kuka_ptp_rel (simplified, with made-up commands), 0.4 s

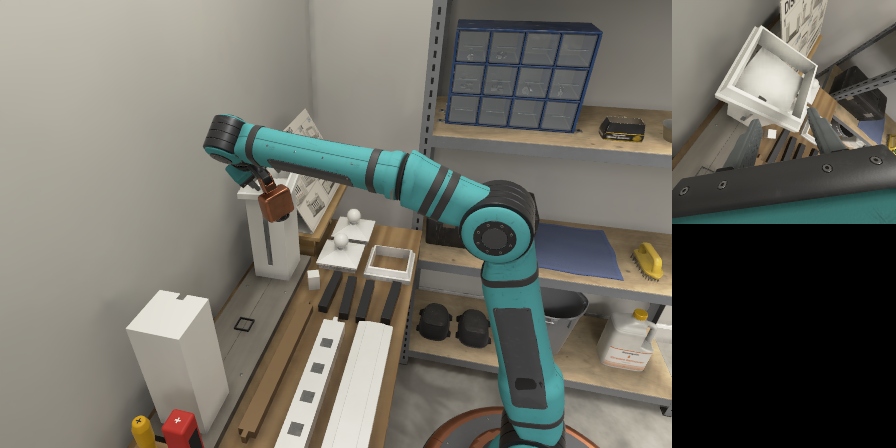R joints -39 13 74 -43 89 -148, 732 342 1123, 48 -49 -73, -4 -84 54, 58. Base. Camera -238 686 1637, 73 -41 -54, -50 -87 -1

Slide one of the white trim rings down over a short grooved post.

PTP_REL {A1 -2.58, A2 -0.91, A3 5.99, A4 -10.84, A5 -3.18, A6 -6.03}
